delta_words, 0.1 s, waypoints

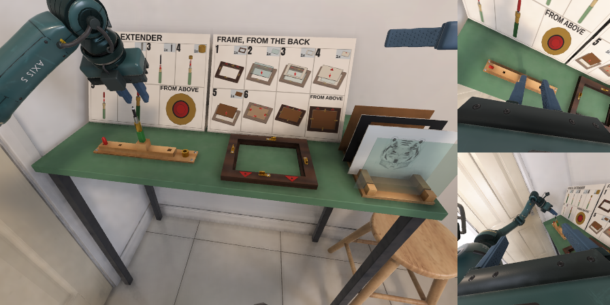R 207 45 261, -97 7 24, 25 18 95, 110. L -221 212 493, 2 87 50, 100 -5 4, 31. Base. Camera 387, 0 61 79, 100 0 0

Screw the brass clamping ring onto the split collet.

R right 0 L right 31 down 21 away 1 tipnear 8 ccw 10 tipright 2 B500500500
